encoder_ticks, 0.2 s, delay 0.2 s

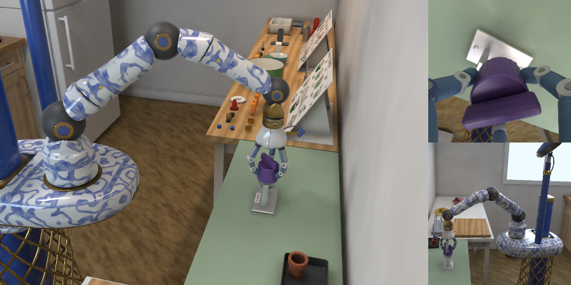R joints -25 48 -17 75 14 60 105, 607 145 120, 0 0 -100, -15 -99 0, 55, tips 0 -35 145, 31 18 146, -31 18 146. Torso joints 592. Camera 580 -925 808, -11 86 -49, 99 14 2
1764,2590,1857,2896,2208,2727,3241,55,0,-35,145,31,18,146,-31,18,146,592

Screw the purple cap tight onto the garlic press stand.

1735,2595,1808,2895,2249,2731,3433,41,0,-6,133,-6,-5,124,5,-3,125,592
